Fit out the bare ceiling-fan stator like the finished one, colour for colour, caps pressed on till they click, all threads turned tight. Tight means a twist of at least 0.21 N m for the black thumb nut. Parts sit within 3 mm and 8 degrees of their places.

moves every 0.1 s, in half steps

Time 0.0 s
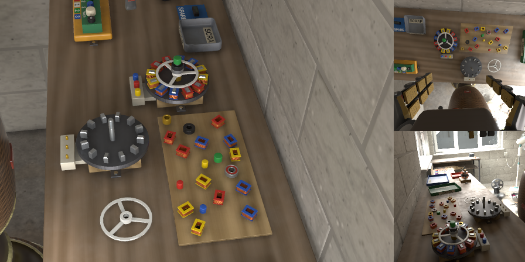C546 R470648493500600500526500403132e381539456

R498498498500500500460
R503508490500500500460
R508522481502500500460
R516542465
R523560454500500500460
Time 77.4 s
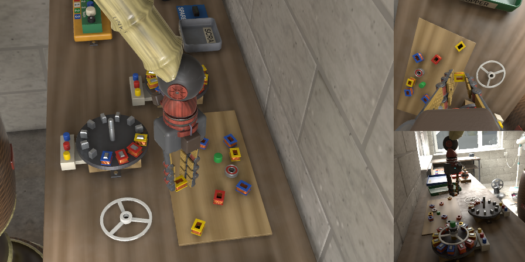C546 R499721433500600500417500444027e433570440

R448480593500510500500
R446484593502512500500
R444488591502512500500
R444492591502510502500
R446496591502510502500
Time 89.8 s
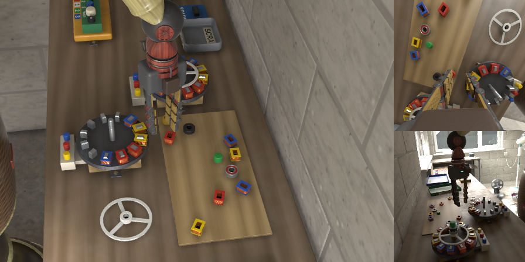C546 R492719468499600500411500455037e427566458

R591502441500568498500
R593506441498568498500
R593508441498568498500
R593512441498566500500
R593512441498566498500
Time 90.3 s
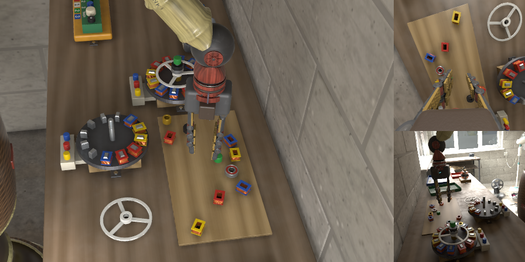C546 R516722453499600500401499512037e441577451

R590514443498566498500
R582514446500560498500
R573514453500552498500
R556514466498534498500
R541512476498518498500
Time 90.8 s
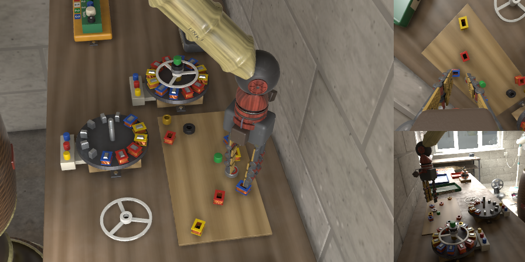C546 R535726441499600500415499553037e453589444

R519508488498508498500
R506500497
hold
hold
R498498502
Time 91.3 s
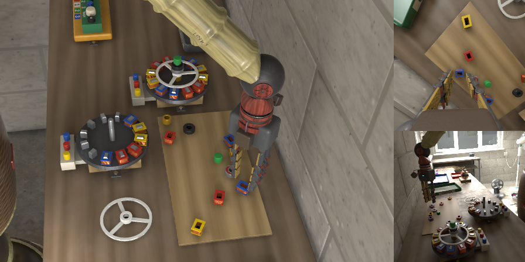C546 R537727440500600500417500555037e454592443

hold
hold
hold
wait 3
R496496504
hold
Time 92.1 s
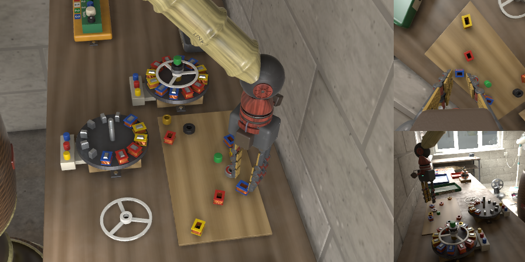C546 R537727440500600500416500555037e454592443

hold
hold
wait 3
R498510500
R498524500
R498534502
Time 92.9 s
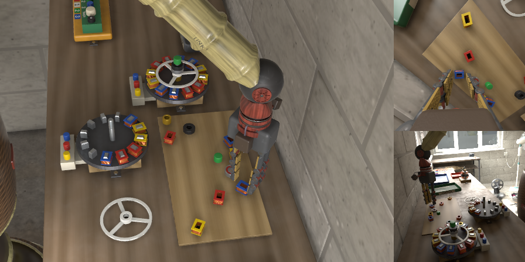C546 R537731440500600500416500555037e455594443

R498530502500500500485
R498522502
R496512500
R498500500500500498500
hold
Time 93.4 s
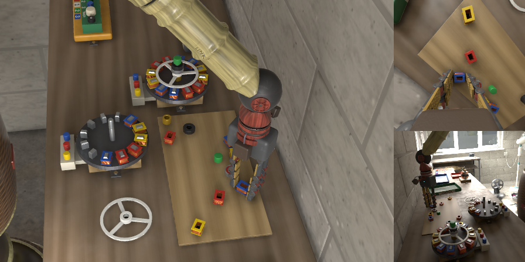C546 R537736440500600500416500555037e457597443

hold
hold
hold
hold
hold
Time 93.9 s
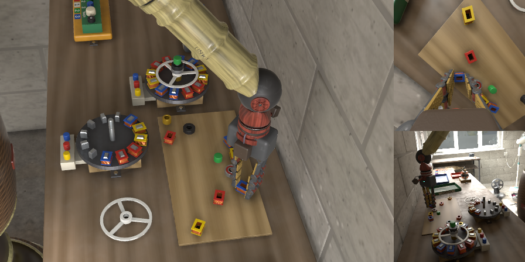C546 R537735440500600500416500555028e457597443

R498476502
R494454503500498500500
R483434510500492500500
R459434522500482500500
R436446537500458500500
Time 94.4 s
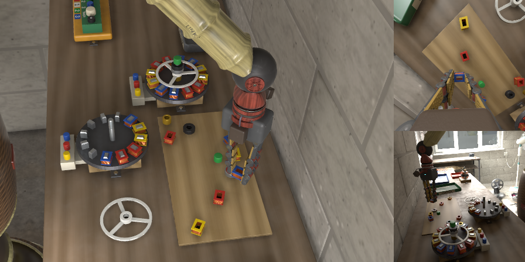C546 R532724443501600500412501547027e452588444

R414466549500434500500
R404480556500420502500
R403484558500418502500
R404484556500418502500
R402488556500418502500
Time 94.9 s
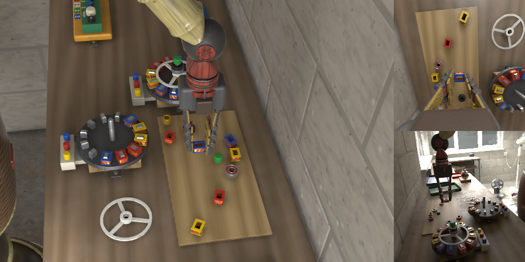C546 R509719457501600500402501480027e438574451

R402488556500418502500
R402490554502418502500
R404490554502418502500
R406492554502418502500
R404496556500418502500
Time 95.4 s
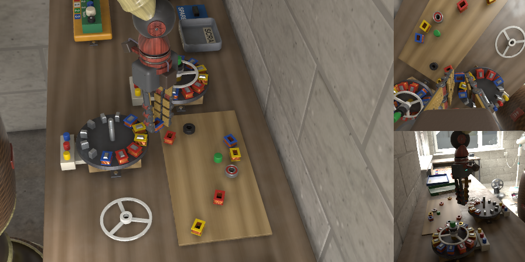C546 R484718471500600500440500420027e424565458

R404498554500420500500
R408498551500426500500
R419500546502436502500
R436504535502458502500
R453508523502476502500
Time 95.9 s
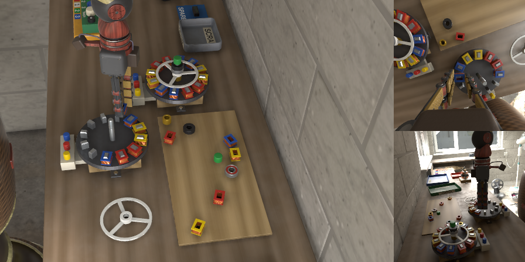C546 R464718483501600500489500401027e413560465

R477506512
R490502503
R498498500
hold
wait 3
R500498496
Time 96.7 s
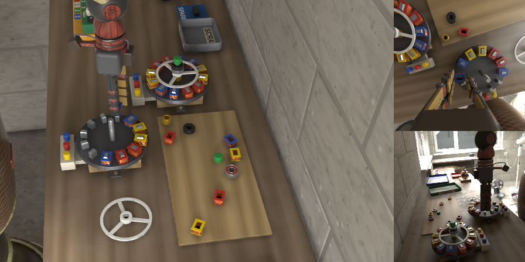C546 R462719485500600500491500400027e412560466

R501498494
hold
hold
hold
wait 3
R498502498
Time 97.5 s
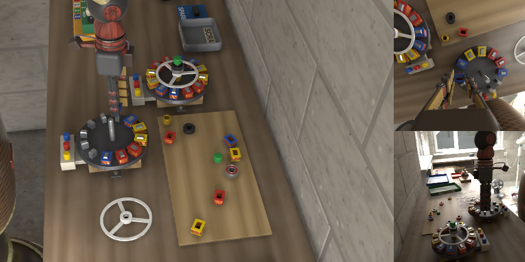C546 R463719484500600500491500400027e412560466

R498508498
R498512498
R500512498
R498518498
R498524498
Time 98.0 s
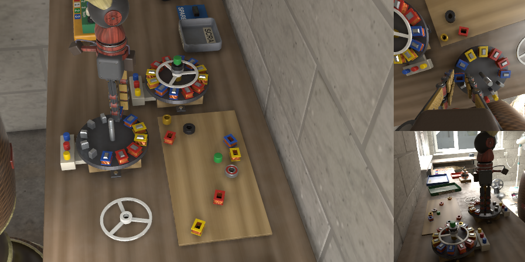C546 R463723484500600500491500400027e415562466

R498520498
R500510498500500500510
R498500498500500500506
hold
hold
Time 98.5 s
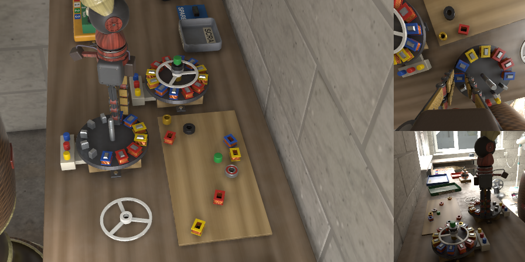C546 R463726484500600500491500400028e417564467

hold
hold
hold
hold
R498480498
R502462496
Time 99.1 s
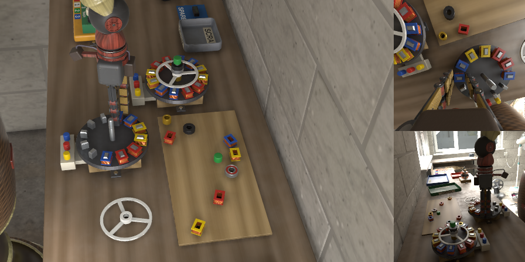C546 R463726484500600500491500400034e416564467

R523448494500504498500
R543450489500508500503
R570464483500512500500
R589482479500514500500
R593502478500516500500
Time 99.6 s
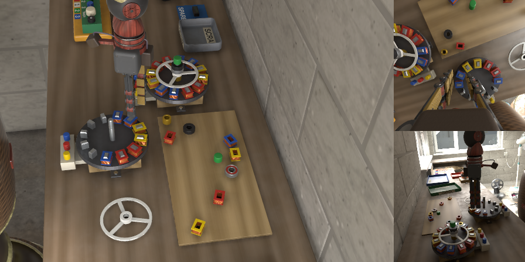C546 R473716482500600500485500401034e418561464

R591512479500516500500
R575528480500514500500
R560538484500512498500
R535542490500510498500
R517536496
